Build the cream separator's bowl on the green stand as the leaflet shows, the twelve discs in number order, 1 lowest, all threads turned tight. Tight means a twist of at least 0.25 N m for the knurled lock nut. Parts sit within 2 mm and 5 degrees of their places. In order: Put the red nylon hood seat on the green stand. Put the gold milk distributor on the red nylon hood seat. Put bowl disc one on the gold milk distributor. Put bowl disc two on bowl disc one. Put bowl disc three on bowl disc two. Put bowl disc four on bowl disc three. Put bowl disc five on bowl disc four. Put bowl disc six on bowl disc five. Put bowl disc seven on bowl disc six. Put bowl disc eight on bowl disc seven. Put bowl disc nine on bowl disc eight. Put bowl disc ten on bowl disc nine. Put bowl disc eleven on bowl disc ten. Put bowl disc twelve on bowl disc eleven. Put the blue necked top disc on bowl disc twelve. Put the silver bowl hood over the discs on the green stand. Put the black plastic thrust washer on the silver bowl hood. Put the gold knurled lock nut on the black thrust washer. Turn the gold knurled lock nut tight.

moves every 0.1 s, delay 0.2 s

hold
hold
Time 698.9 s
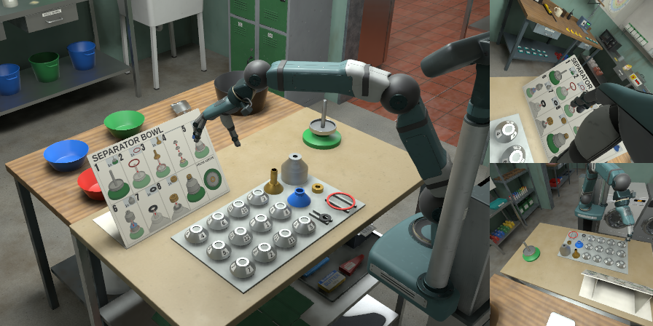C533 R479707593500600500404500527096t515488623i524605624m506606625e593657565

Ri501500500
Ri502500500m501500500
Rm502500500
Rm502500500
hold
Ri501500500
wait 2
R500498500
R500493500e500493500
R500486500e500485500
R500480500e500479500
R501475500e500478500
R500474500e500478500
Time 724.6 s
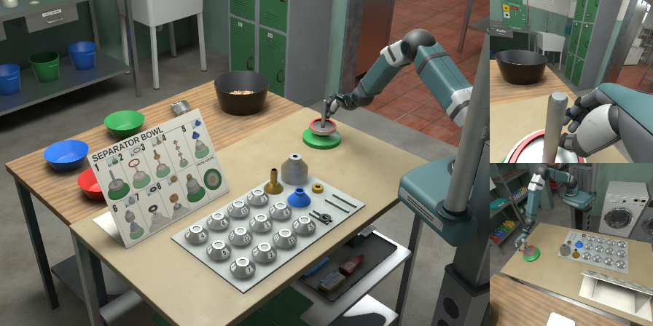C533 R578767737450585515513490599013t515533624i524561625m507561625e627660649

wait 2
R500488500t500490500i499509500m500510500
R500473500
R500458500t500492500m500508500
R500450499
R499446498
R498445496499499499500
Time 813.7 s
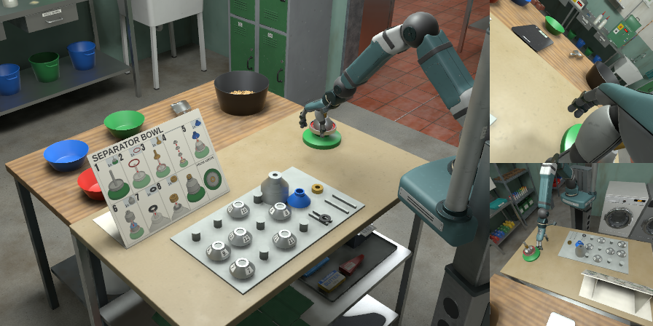C533 R558758689500600501434499575076t516501625i523592625m507593625e619640625

R478505449499490500500
R478505449500490500500
R478505449500490500500
R478505449499489500500
R478505449499489500500
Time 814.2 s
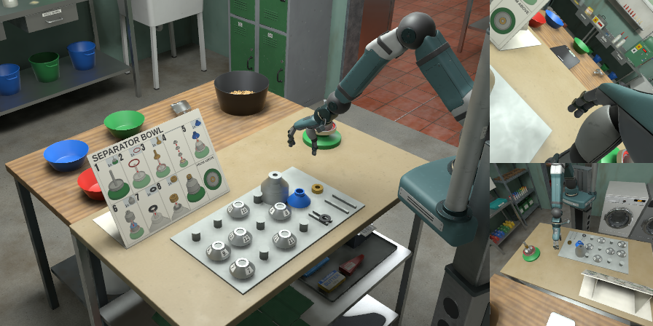C533 R547761663500600501421499561076t516501625i523592625m507593625e613637615

R478505449500489500500
R478505448500489500500
R479505448499489500500
R478505448500489500500
R478505448500489501500
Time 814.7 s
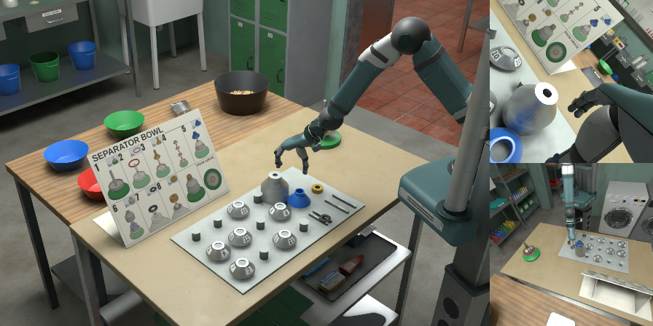C533 R536763636500600501410500544076t516501625i523592625m507593625e606637605

R478506447500489500500i502500500
R479505447500489500500
R479505448500489500500
R479505448500489500500
R479505448500489500500
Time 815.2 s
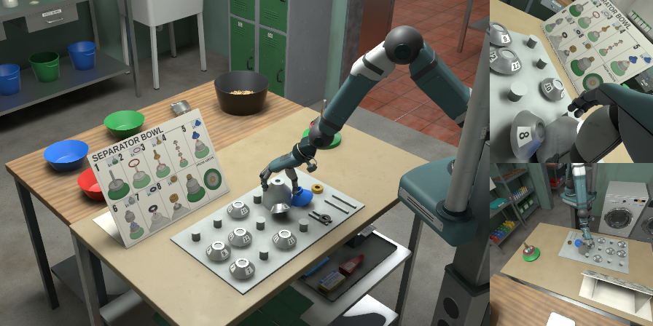C533 R524766610500600501403500524077t516501625i524593625m507593625e599640594

R479504448500490501500
R479505448499490501500
R479505449500490500500
R480505449500490500500
R480504448500491501500
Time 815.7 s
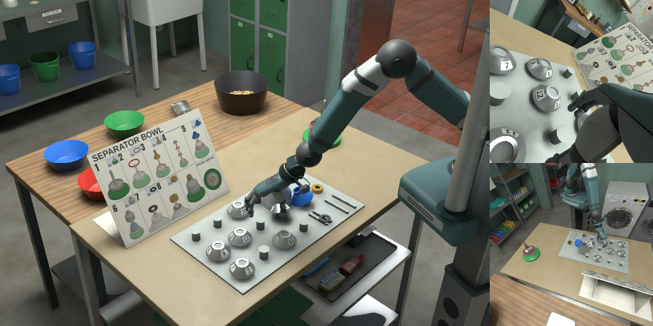C533 R514769586499600500400499506077t516501625i524593625m507593625e594643585

R480505448499491501500
R480505449500491500500
R480505450500492500500
R481504453500492501500
R486503462500494501500
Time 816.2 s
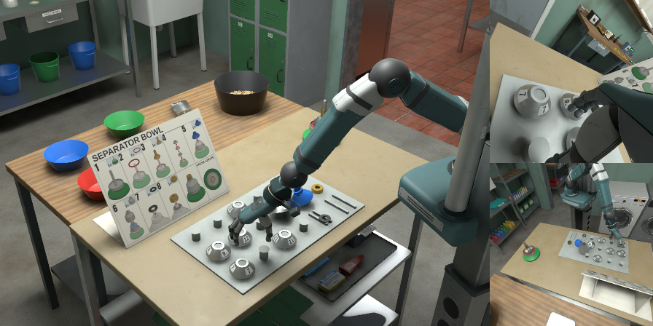C533 R502771559500600500401500489077t516501625i524593625m507593625e589651573

R490502473499496500500
R495501486
R499500495
hold
hold
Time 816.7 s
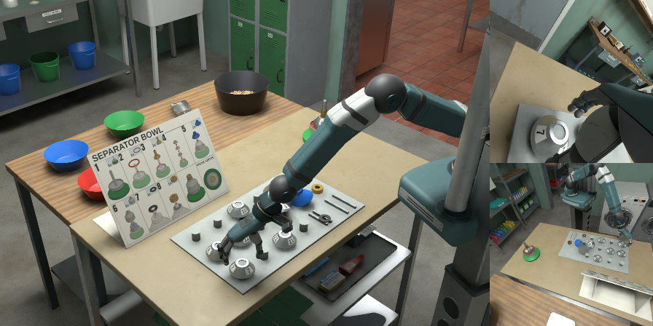C533 R496773545500600500402500481077t516501625i524593625m507593625e585658566

R500509499
R500519497500499501500
R501521498
R501517499500500500500
R500510500
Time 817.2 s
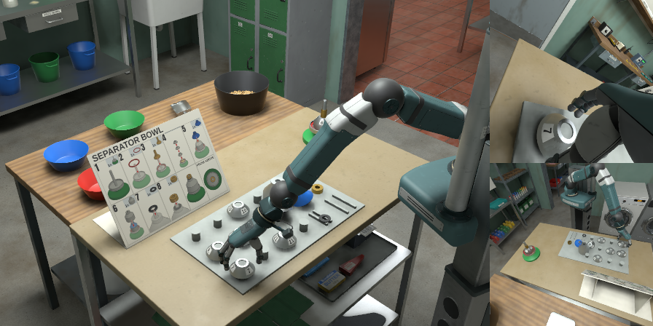C533 R497779544499600500402499480077t516501625i524593625m507593625e583662565

R500505500
hold
hold
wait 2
Rt500504500i500494500m500495500
hold
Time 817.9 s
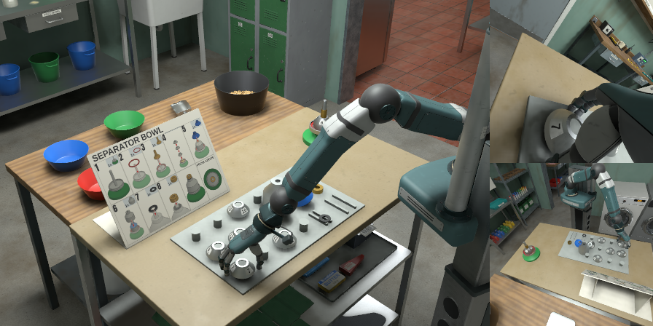C533 R497782544499600500402499481077t516501625i524593625m507593625e582664564

Rt500504500m500495500
Rt499500500i500496500m500495500
Rt500503500i499498500m500499500
Rt500506500i499498500m500499499
hold
Rt500507500i500497500m500497500
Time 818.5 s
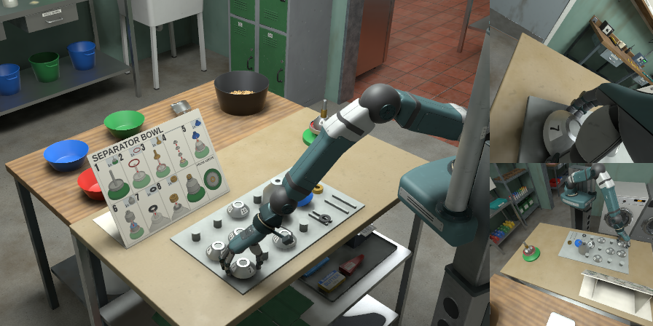C533 R497782544499600500402499481069t515503624i524587625m507588625e582664564

R500498500t500506500
R500492500i500496500
R500486500
R501489500
hold
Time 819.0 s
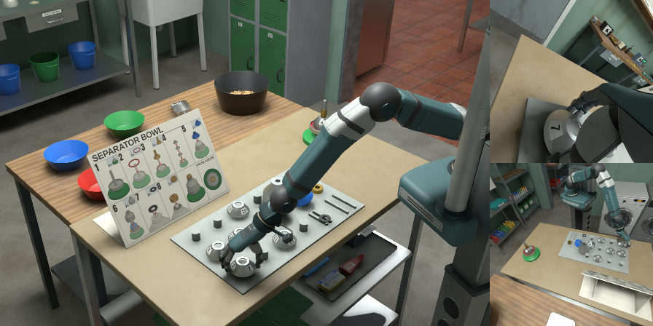C533 R497780544499600500402499481068t515504624i524588625m507588625e583663565

hold
hold
R501488502
R502476505
R508473519500503500500
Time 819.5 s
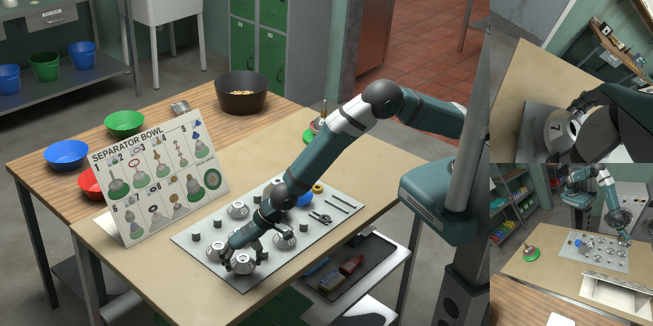C533 R497776544499600500402499481068t515504624i524587625m507588625e584660565

R515477535500506500500
R518481546500507500500
R520484549500508500500
R520486549500509499500
R520486550500509499500
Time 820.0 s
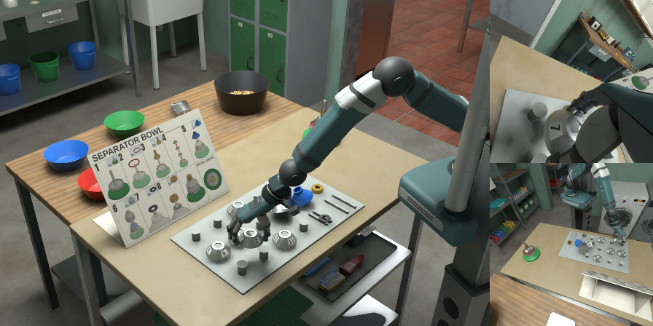C533 R503765559498600500401498489068t515504624i524587625m507588625e590649571

R520486551501509500500
R520486551501509500500
R520486550500509499500
R520486550500510499500
R520486551500510499500
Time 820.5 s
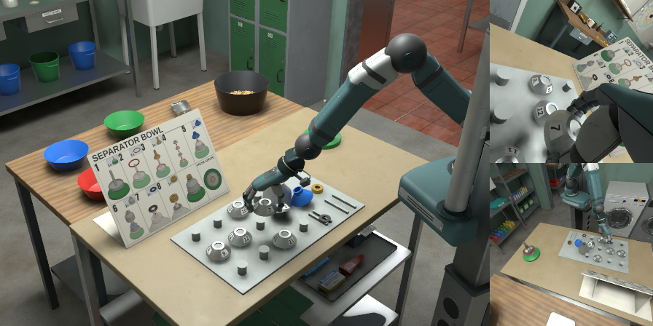C533 R515757587499600500400499508068t515504624i524587625m507588625e601637584

R520486552501510500500
R520486551501510500500
R521487551500511500500
R521488552500511499500
R521488552500511499500
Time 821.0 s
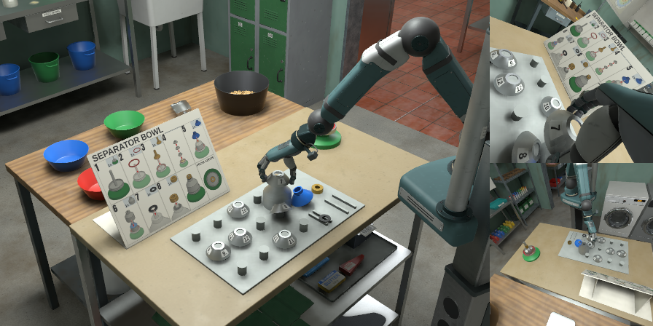C533 R526750613499600501404499527068t515504624i524587625m507588625e610630593

R521489552501511500500
R521490552501511500500
R521490552500511500500
R521490552500511500500
R522492552501511500500
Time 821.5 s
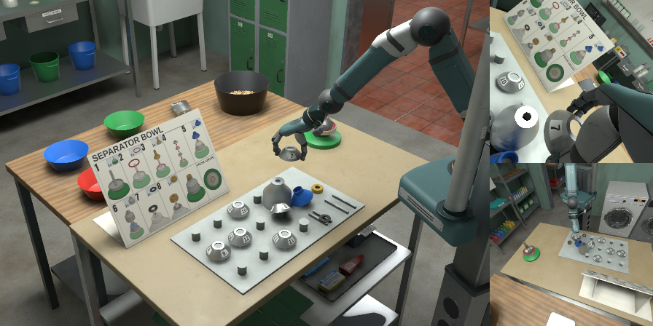C533 R536745637499600501410499544068t515504624i524587625m507588625e617628600

R522493552501511500500
R522493552500511499500
R522494553500510499500
R523495553501510500500
R523496552501510500500
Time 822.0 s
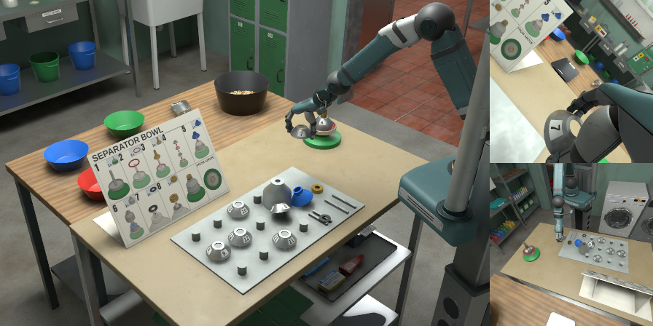C533 R548740667500600501422500563068t515504624i524587625m507588625e623628610

R522497552501510500500
R522498552500510500500
R522498552500509500500
R523500552501509500500
R523501552501508500500
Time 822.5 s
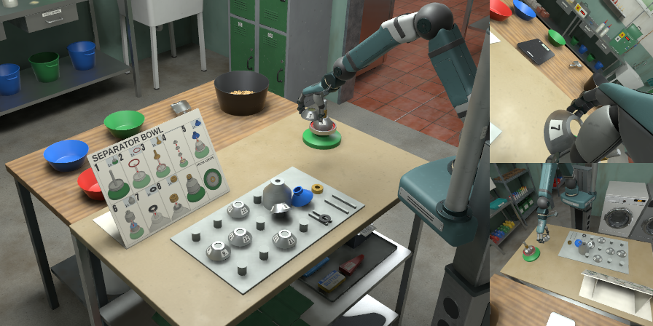C533 R559739694500600501435500576068t515504624i524587625m507588625e625632620

R522502551501508500500
R522503550500508500500
R521504547501507500500
R517504538501505500500
R513503527501504500500
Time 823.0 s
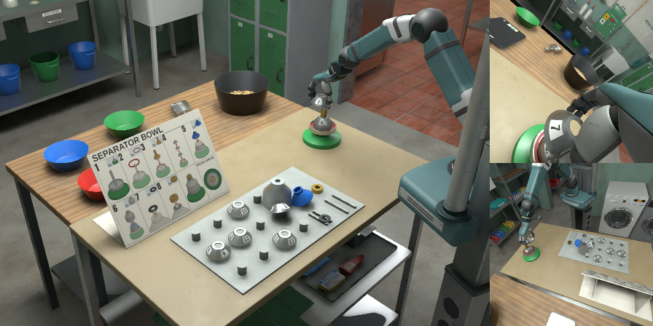C533 R569740718501600501446500584068t515504624i524587625m507588625e626639630

R507501514
hold
hold
hold
R500512500
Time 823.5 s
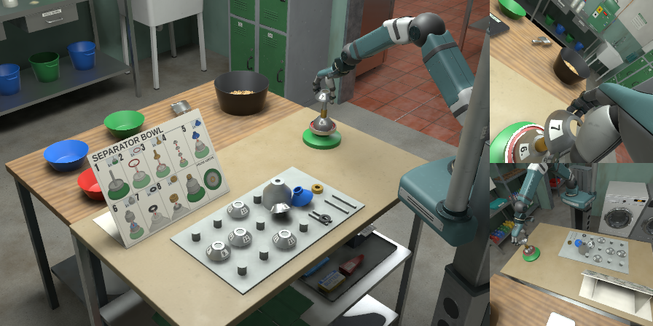C533 R574741727501600502450499587068t515504624i524587625m507588625e627644637

R500525500
R500534500
R500536500
R500531500
R500523500
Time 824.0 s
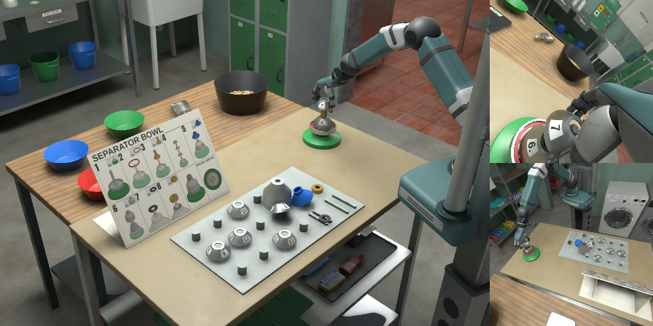C533 R574752727501600502450499587068t515504624i524587625m507588625e626648639

R500519500
R500516499
R500510500
R500503500
hold
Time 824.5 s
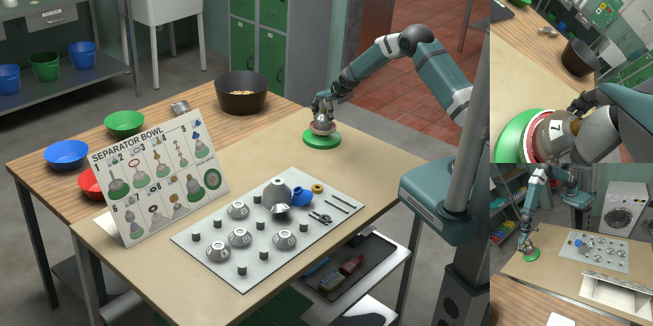C533 R574763727501600502450499587068t515504624i524587625m507588625e624655643

hold
R500500500t501505500i500498500
Rt500502500i500499500m500499500
Rt500499500i500501500m500501500
Rt500497500i500503500m500504500
Rt500496500i500505500m500505500
hold
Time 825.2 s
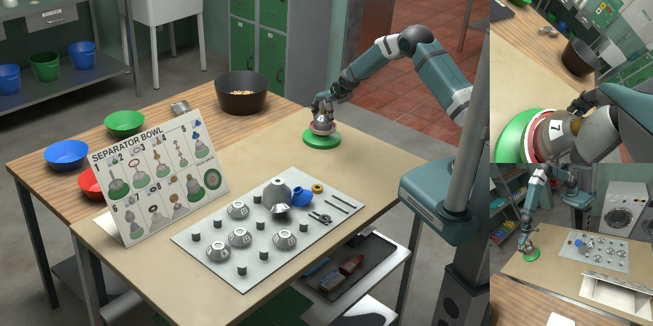C533 R574764727501600502450499587070t516503624i524588625m507588626e624655644

Rt500499500i500503500
hold
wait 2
R500498500
R500489500
R499479497
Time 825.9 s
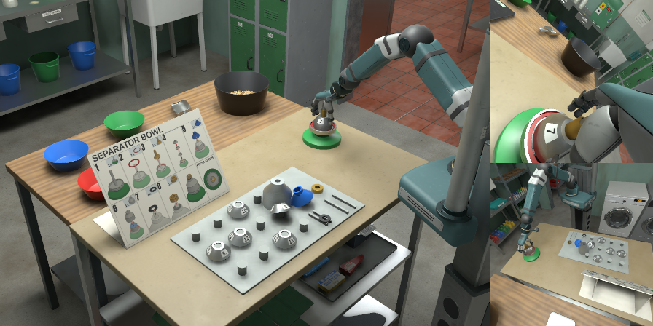C533 R574763727501600502450499587078t516500624i524593625m507593626e624655644

R491477484500497500500
R482483469500495500500
R477494459499493500500
R474502454499492500500
R474505452500492500500
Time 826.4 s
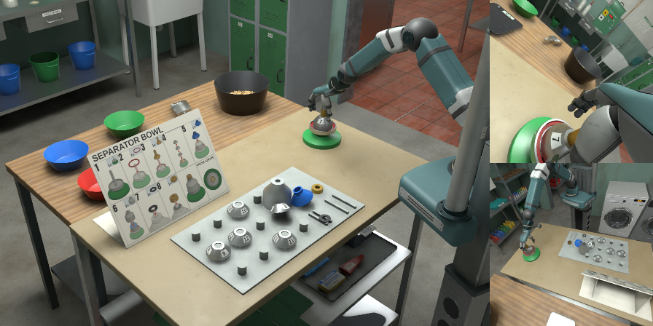C533 R569755719500600502446498584078t516500624i524593625m507593625e623648638

R474505452500491500500
R475506451499491500500
R476507451499491500500
R477507450499491500500
R477507450499491500500
